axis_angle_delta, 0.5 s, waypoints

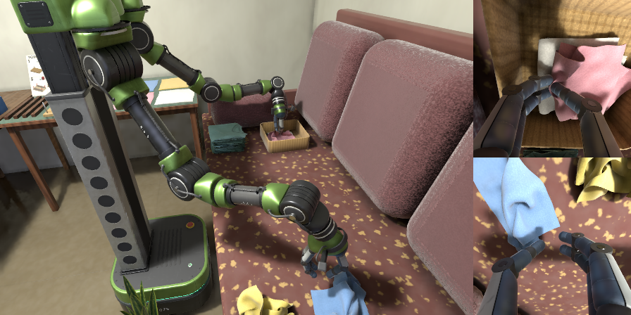R 569 -623 797, 0 0 -100, -90 44 0, 21, tips 0 -20 146, 12 19 147, -12 19 146. L 692 250 742, 3 -2 -100, 1 -100 2, 0, tips 0 6 145, 12 -7 146, -12 -6 147. Base. Camera 322 -1043 1454, 9 83 -55, 99 -14 -5

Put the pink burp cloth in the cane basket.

right position: 0.0 0.0 0.0; gripper: 2.2; thumb: 0.0 0.0 0.0; index: 0.0 0.1 0.0; middle: 0.0 0.0 0.0
left position: 0.0 0.5 -0.1; rotation: 1.00 0.01 0.01 9.8; thumb: 0.0 -2.5 -1.6; index: 0.0 1.9 -1.0; middle: 0.0 2.0 -1.1
base: 0.0 0.0 0.0
